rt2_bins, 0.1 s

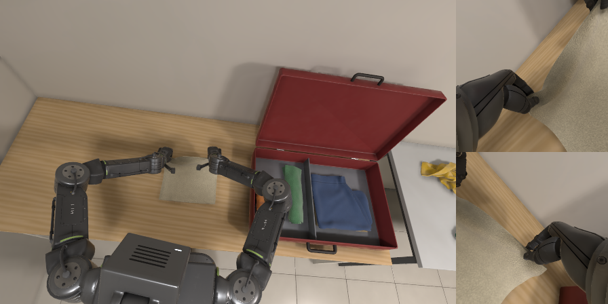R 615 -94 894, 7 1 -100, 98 17 7, 0, tips 13 32 105, 19 43 106, 2 41 106, -11 38 103, -23 40 92. L 598 107 865, 7 -1 -100, -98 17 -7, 0, tips 16 -39 102, 13 -51 105, 3 -48 105, -11 -44 102, -23 -45 92. Base. Camera 112 -88 1965, 45 -7 -89, 7 -99 12

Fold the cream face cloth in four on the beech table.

0 123 128 129 128 126 128 254 128 128 128 128 128 128 128 128 128 128 128 128 128 128 128 124 128 129 127 126 129 255 128 128 128 128 128 128 128 128 128 128 128 128 128 128 128 128 128 128
